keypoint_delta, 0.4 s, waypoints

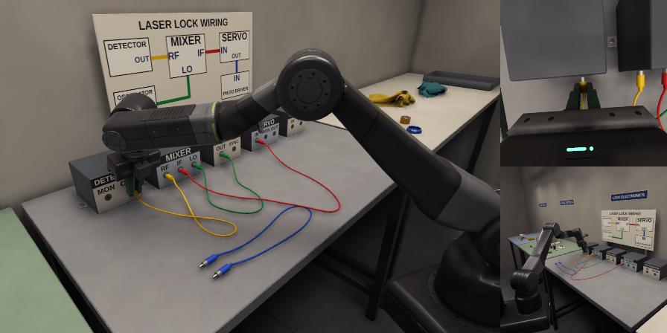R -291 414 706, -24 94 24, 70 -1 72, 12. Base. Camera 462, 0 44 90, 100 0 0

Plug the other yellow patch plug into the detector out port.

R493500507506499510490499494 B500500500
